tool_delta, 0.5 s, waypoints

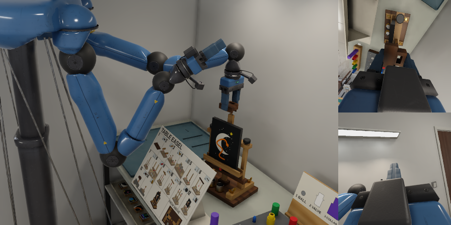R 174 244 1130, 81 -58 7, 8 0 -100, 0. L 267 542 1345, 1 100 0, 76 -1 65, 54. Base. Camera 943, 1 40 92, 100 -3 0

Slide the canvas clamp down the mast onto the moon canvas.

R501499500500499499501 L493496508501502496490 B500500500
